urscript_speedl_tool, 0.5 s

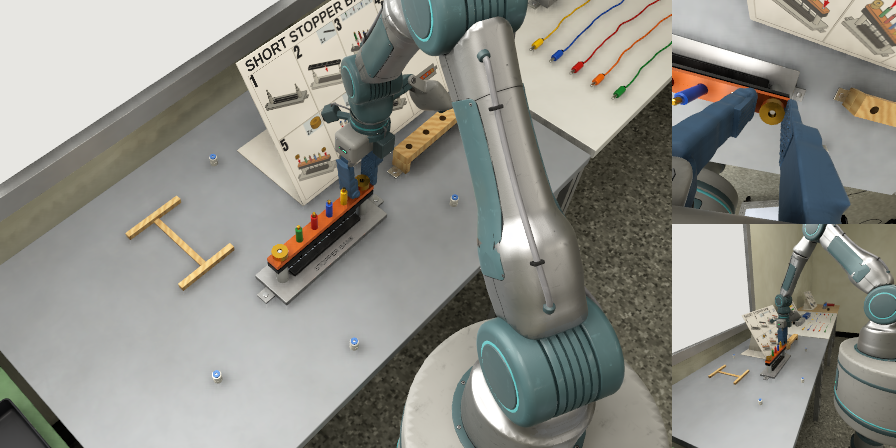R 51 1086 845, 0 100 0, 71 0 70, 32. Camera 1187, 0 82 57, 100 0 0

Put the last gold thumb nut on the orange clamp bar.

speedl(in_tool([0.017, -0.002, -0.005, 0.00, 0.01, -1.38]), a=5)
rq_move(165)
